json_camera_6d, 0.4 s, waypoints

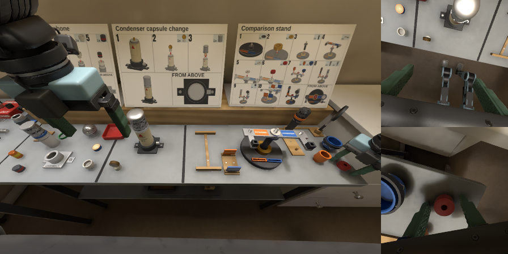R 573 143 472, 0 65 76, 48 67 -57, 55. L -195 7 264, 0 66 75, 100 1 -2, 110. Base. Head 1 49. Camera 465, 0 -66 -75
{"right": {"position": [0.573, 0.143, 0.472], "rotation": [0.878, -0.363, 0.312, 0.479, 0.667, -0.571], "gripper": 0.055}, "left": {"position": [-0.195, 0.007, 0.264], "rotation": [0.019, -0.751, 0.660, 1.000, 0.012, -0.016], "gripper": 0.110}, "base": [0.000, 0.000, 0.000], "head": [0.018, 0.851]}

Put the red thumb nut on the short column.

{"right": {"position": [0.573, 0.143, 0.472], "rotation": [0.878, -0.364, 0.312, 0.479, 0.667, -0.570], "gripper": 0.018}, "left": {"position": [-0.195, 0.007, 0.264], "rotation": [0.019, -0.751, 0.660, 1.000, 0.012, -0.016], "gripper": 0.110}, "base": [0.000, 0.000, 0.000], "head": [0.021, 0.850]}
